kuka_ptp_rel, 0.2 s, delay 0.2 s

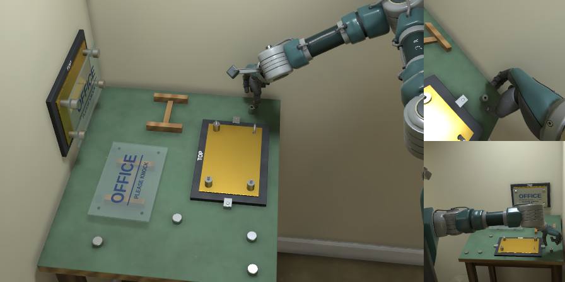R joints 72 112 -103 103 47 -61 103, 242 -663 915, 0 0 -100, 0 -100 0, 48, tips 15 15 125, 24 78 126, 7 78 125, -10 41 66, -22 39 60. Torso joints 744. Base. Camera 597 399 1919, -15 -67 -73, -98 21 1

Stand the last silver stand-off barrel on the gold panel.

PTP_REL {A1 -0.65, A2 -1.43, A3 -1.91, A4 -0.80, A5 -1.53, A6 1.17, A7 2.65}
GRIP(31.0)
SET_thumb({thumb_x 0.1, thumb_y 3.9, thumb_z 0.1})
SET_index({index_x 0.0, index_y -4.7, index_z 0.0})
SET_middle({middle_x 0.0, middle_y -4.6, middle_z 0.0})
